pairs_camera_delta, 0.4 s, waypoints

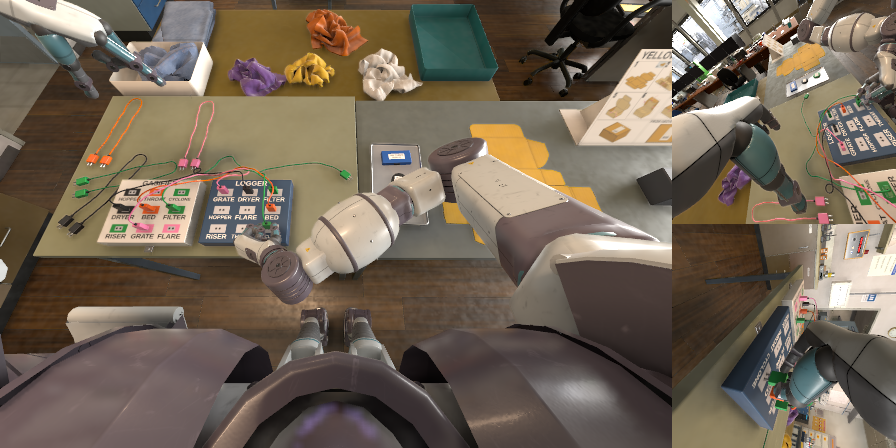R -205 10 655, 3 -51 86, -100 -2 2, 9, tips 22 38 153, 24 78 155, 9 56 78. L -468 -308 495, 0 36 93, -97 24 -10, 85, tips 22 14 152, 22 -129 153, 8 -54 93. Base. Head 0 69. Camera 697, 0 -36 -93

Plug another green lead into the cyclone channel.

R: position x=+1 y=+2 z=+6 rotation rx=+0.0 ry=+0.1 rz=+0.0 grip=-9 thumb thumb_x=+2 thumb_y=+17 thumb_z=-5 index index_x=+3 index_y=-18 index_z=-6 middle middle_x=+0 middle_y=+0 middle_z=+0 | L: position x=+0 y=+0 z=+0 grip=-1 thumb thumb_x=+0 thumb_y=+0 thumb_z=+0 index index_x=+1 index_y=+0 index_z=+0 middle middle_x=+0 middle_y=+1 middle_z=+0 | base forward=+0 left=+0 turn_left=+0.0
